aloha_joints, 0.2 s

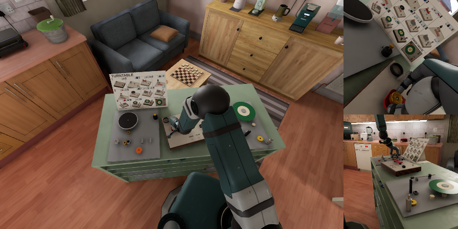R joints -53 58 111 -26 0, 369 428 87, 0 0 -100, 61 79 0, 13, tips 15 28 124, 15 67 125, 6 44 78. Torso joints 845. Base. Head 32 58. Camera -2 210 943, 45 28 -85, 53 -85 0
[-0.916, 1.015, 1.929, -0.445, 0.001, 0.14, 0.015, 0.028, 0.124, 0.015, 0.067, 0.125, 0.006, 0.044, 0.078, 0.845, 0.000, 0.000, 0.000, 0.558, 1.012]

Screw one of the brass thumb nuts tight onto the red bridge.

[-0.915, 1.015, 1.929, -0.445, 0.001, 0.19, 0.008, 0.025, 0.124, 0.021, 0.069, 0.125, 0.006, 0.044, 0.078, 0.845, 0.000, 0.000, 0.000, 0.561, 1.012]
